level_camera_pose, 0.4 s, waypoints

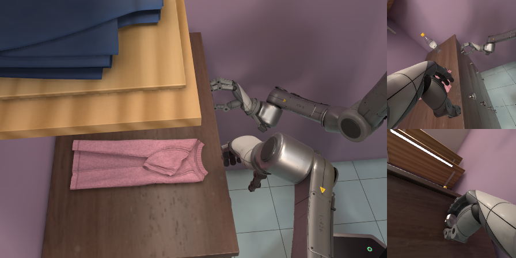R 64 1089 1025, -99 7 -13, -11 -94 33, 39, tips 14 24 134, 25 79 135, 6 79 135, -11 79 132. L 129 866 579, -7 100 -1, 43 2 -90, 64, tips 12 -11 134, 25 -91 135, 7 -91 135, -11 -91 132. Base. Camera 1150, 1 77 63, 100 -1 0
R516772506401507487489406533039t500500500i500500500m500500500r500500500 L532716395493600499543502410064t500500500i500500500m500500500r500500500 B500500500

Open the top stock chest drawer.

R516772506401507487489406533028t501506500i500494500m500492500r500491500 L532716395493600499543502410063r501500500
